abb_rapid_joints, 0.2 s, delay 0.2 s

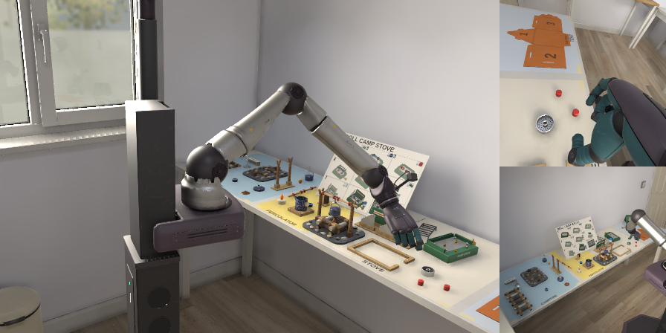R joints -17 63 -39 82 -14 32 123, 644 -202 101, 36 -10 -93, -24 -97 1, 31, tips 16 15 108, 16 79 109, 6 44 74, -10 40 66, -21 39 60. Torso joints 711. Base. Camera -359 -1166 746, 41 86 -31, 91 -41 4
MoveAbsJ [-16.8,63.0,-38.9,81.7,-14.0,31.8,122.7], vmax, fine, tool0;
g_MoveTo 31.3;
Set_thumb [15.6,15.1,107.6];
Set_index [15.6,79.1,108.6];
Set_middle [6.1,43.7,74.2];
Set_ring [-10.1,40.2,66.1];
Set_little [-21.3,39.1,59.8];
Set_torso [710.7];
Set_base [0.0,0.0,0.0];

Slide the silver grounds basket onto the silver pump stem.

MoveAbsJ [-11.6,76.7,-37.8,61.2,-8.5,45.1,130.0], vmax, fine, tool0;
g_MoveTo 31.6;
Set_thumb [15.9,15.2,108.1];
Set_index [15.5,79.1,108.8];
Set_middle [6.9,43.7,74.3];
Set_ring [-10.2,40.5,66.6];
Set_little [-20.6,39.1,59.8];
